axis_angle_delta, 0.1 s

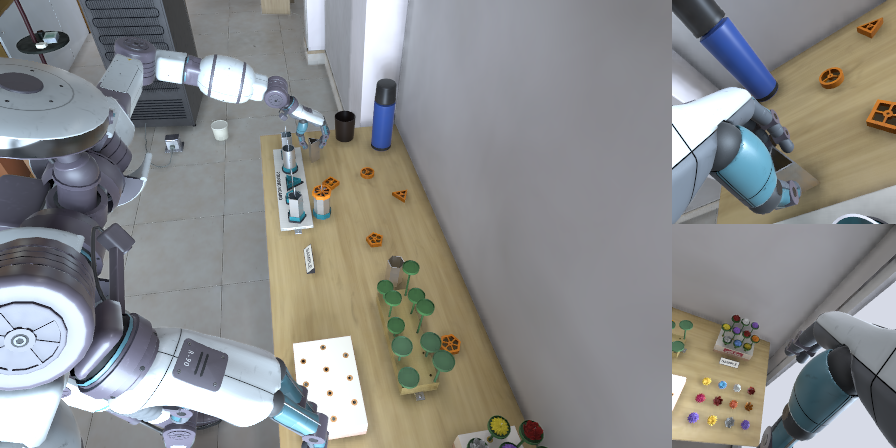R 407 -499 1447, 0 0 -100, 96 -27 0, 119, tips 21 -14 152, 30 130 154, 6 130 155. L 595 700 921, 1 0 -100, -99 -13 -1, 37, tips 22 -28 153, 34 -86 155, 9 -84 155. Base. Camera 473 -688 1931, 10 68 -72, 99 -15 0

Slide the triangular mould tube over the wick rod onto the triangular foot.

right position: 0.0 0.0 0.0; thumb: 0.0 0.0 0.0; index: 0.0 0.0 0.0
left position: 0.0 0.0 0.0; gripper: 2.9; thumb: 0.0 -0.4 0.0; index: 0.0 0.5 0.0; middle: 0.0 0.6 0.0
base: 0.0 0.0 0.0
